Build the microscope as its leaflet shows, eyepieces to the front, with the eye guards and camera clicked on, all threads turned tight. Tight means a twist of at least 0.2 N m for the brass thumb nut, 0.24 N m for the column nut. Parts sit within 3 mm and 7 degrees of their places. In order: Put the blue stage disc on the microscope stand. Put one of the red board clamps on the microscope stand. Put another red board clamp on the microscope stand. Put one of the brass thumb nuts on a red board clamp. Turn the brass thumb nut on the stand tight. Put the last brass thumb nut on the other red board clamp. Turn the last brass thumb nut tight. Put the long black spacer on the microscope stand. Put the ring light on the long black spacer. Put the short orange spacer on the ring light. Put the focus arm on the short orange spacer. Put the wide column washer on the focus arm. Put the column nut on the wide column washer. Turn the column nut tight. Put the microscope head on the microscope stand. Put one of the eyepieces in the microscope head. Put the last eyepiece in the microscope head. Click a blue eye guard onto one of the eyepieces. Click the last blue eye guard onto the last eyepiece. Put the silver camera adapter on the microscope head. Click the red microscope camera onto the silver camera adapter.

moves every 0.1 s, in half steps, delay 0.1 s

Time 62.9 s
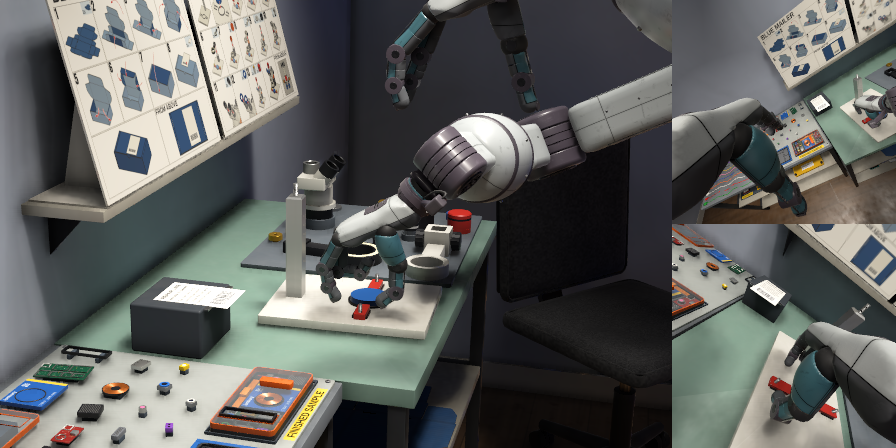C517 R509650652495600501403495525042t524517649i522605652m509554593e595611744 L538557567500600500598500478119t522514652i530370654m506370654e632552484

Rt497484499
Rt498493498
hold
hold
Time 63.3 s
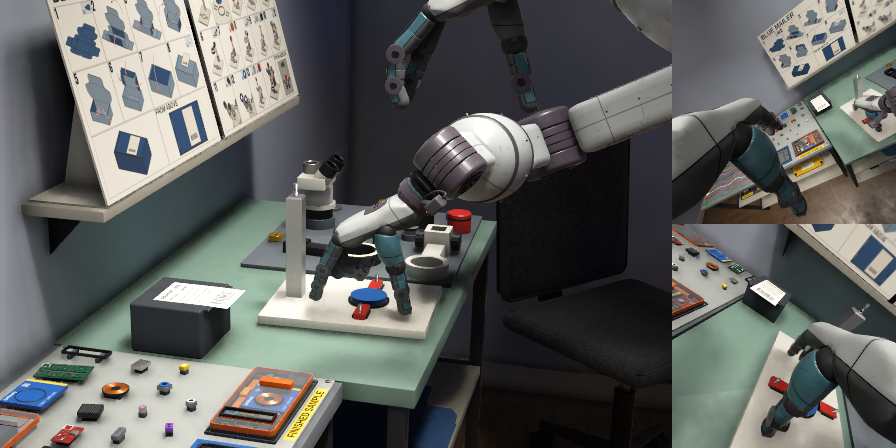C517 R509650652495600501403495525083t522488652i522629653m509554593e595611744 L538557567500600500598500478119t522514652i530370654m506370654e632552484

hold
hold
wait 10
R500474500t500505501i500496501
R500446500t500510502i500489502e486472502
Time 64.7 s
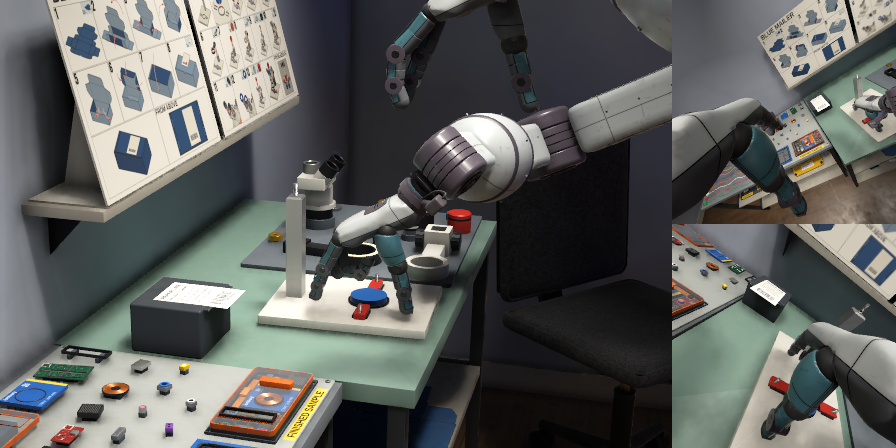C517 R509650652496600501403495525084t522487652i522629653m509554593e595611744 L538557567500600500598500478119t522514652i530370654m506370654e632552484

R502424501t500512501i500486502e480462503
R507422507t500512501i500487501e486464509
R519432531t499511500i499489500e501472530
R530446558t499511500i499490500e516478556
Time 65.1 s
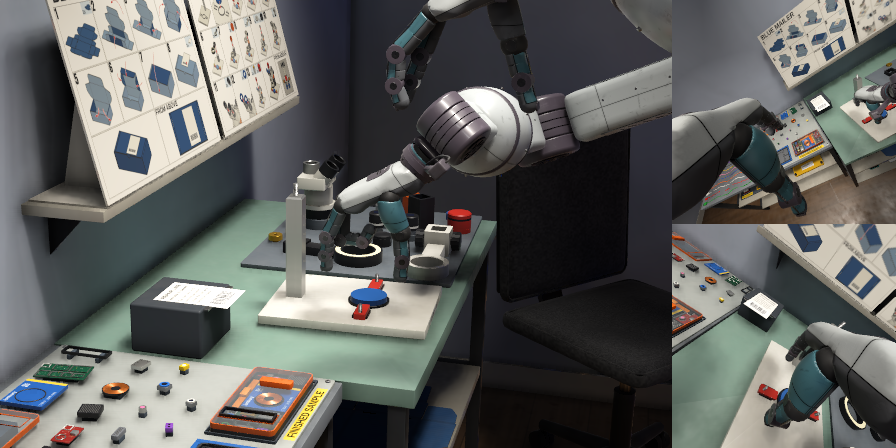C517 R510638652495600501403495525064t522500653i522614655m509554593e592605746 L538557567500600500598500478119t522514652i530370654m506370654e632552484

R528464591500498497500t500511500i500490500e533484581
R517474613t500511500i500489500e547484593
R499486628500498497500t500510500i500489500e554484596
R485502630500496497500t500509500i501489500e559486589
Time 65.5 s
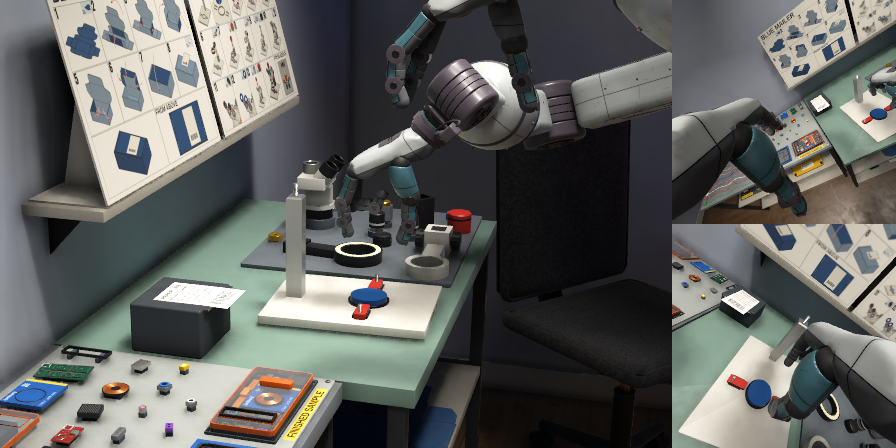C517 R515628672496600501403496524041t521515653i521599655m509554593e598601760 L538557567500600500598500478119t522514652i530370654m506370654e632552484

R470514631500496497500t500509500i501489500e559490579
R461520630500496497500t500509500i501495500e554488569
R454528625t500499500i500499500e548490557
R448532623501496498500t500502499i500495499m500500499e540492546
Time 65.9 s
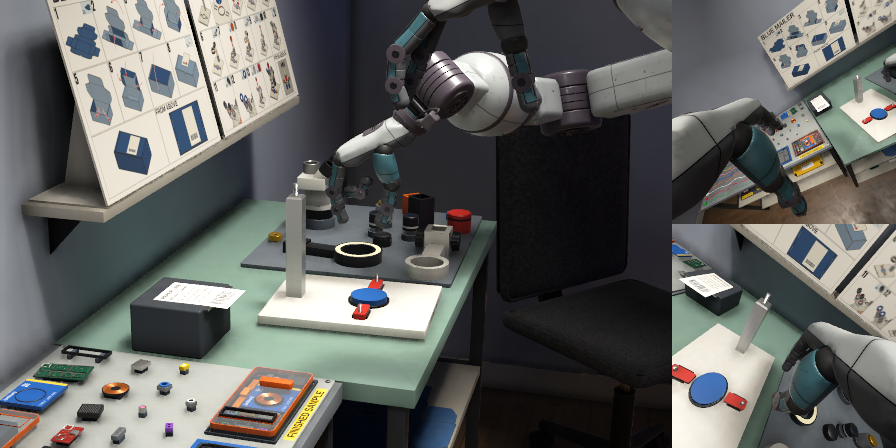C517 R509631698498600501402498521025t521526654i522588655m509554593e609598777 L538557567500600500598500478119t522514652i530370654m506370654e632552484

R442534618500496500500t500501500i500498500m500500501e533494536
R439536616498496499500t500505500m500500501e526494526
R435536611t500501500e516494516
R430538610500498500500t500504499i500496499m500500499
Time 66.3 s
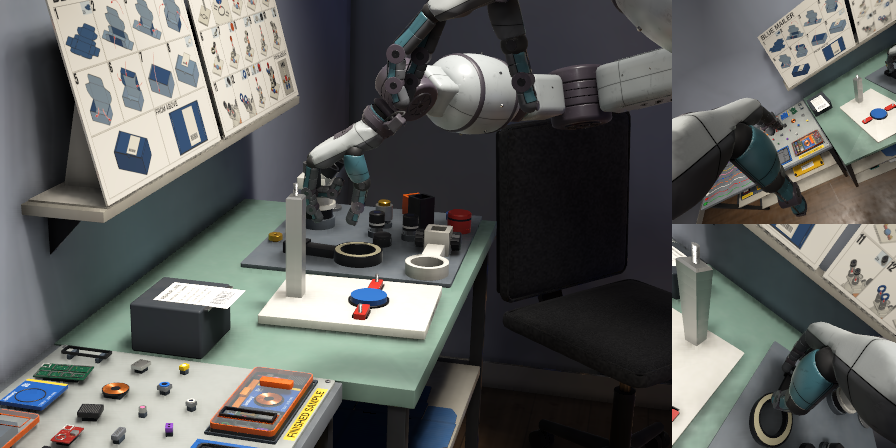C517 R497638722499600500402499518022t521527653i522587655m509554593e616597784 L538557567500600500598500478119t522514652i530370654m506370654e632552484

R428540603500496500500t500501500i500499500m499500500
R424534595t500501500i500499500
R426528579t500504500i500496500m500500498
R432522564502498501500t500501500i500501500m501500500e467490474
